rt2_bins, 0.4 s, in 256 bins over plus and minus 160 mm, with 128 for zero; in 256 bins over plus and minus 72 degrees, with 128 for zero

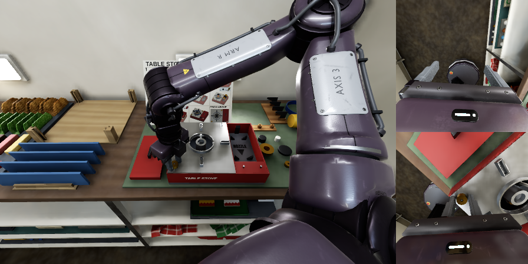R 422 -170 103, 0 0 -100, 31 -95 0, 31. L 354 449 162, 0 0 -100, 71 -71 0, 110. Base. Head -36 43. Camera 121 -47 540, 59 -43 -68, -59 -81 0

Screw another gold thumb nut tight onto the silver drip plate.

0 128 129 128 128 128 213 184 128 128 128 128 128 128 0 128 128 128 128 128
